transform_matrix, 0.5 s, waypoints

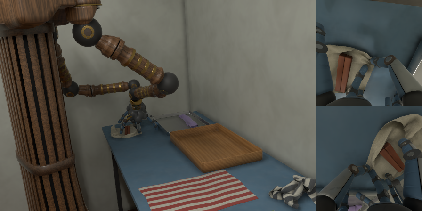R 540 117 29, 19 28 -94, 52 78 34, 0, tips 0 -10 179, 116 0 177, 0 10 180, -116 0 177. L 612 229 18, 0 0 -100, 88 47 0, 18, tips 0 19 178, 146 0 158, 1 -19 179, -146 0 157. Base. Camera -579 -1548 725, 59 76 -26, 77 -63 -8
right matrix: -0.831 0.523 0.188 0.540 0.556 0.781 0.284 0.117 0.002 0.341 -0.940 0.029; gripper: 0.000; thumb: 0.000 -0.010 0.179; index: 0.116 0.000 0.177; middle: 0.000 0.010 0.180; ring: -0.116 0.000 0.177
left matrix: -0.471 0.882 0.001 0.612 0.882 0.471 0.000 0.229 0.000 0.001 -1.000 0.018; gripper: 0.018; thumb: 0.000 0.019 0.178; index: 0.146 0.000 0.158; middle: 0.001 -0.019 0.179; ring: -0.146 0.000 0.157
base: 0.000 0.000 0.000

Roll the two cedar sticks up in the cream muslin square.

right thumb: 0.000 0.012 0.165; middle: 0.000 -0.022 0.157; ring: -0.116 0.000 0.176
left matrix: -0.471 0.882 -0.001 0.609 0.882 0.471 0.000 0.228 0.000 -0.001 -1.000 0.017; gripper: 0.002; thumb: 0.000 0.011 0.178; middle: 0.000 -0.010 0.179
